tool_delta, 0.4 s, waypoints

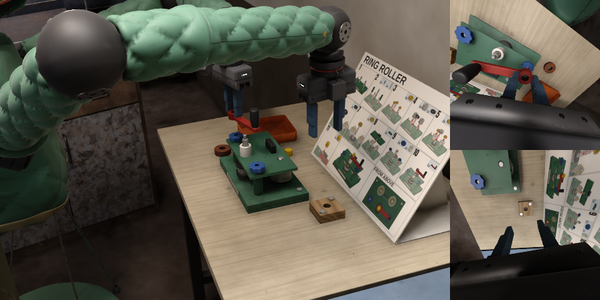R 171 490 1009, -1 100 1, 91 1 41, 50. L -18 526 1222, -1 100 1, -52 -1 85, 27. Camera 700, -4 46 89, 100 8 0

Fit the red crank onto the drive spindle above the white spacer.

R500500500500500500500 L520427471501500532473
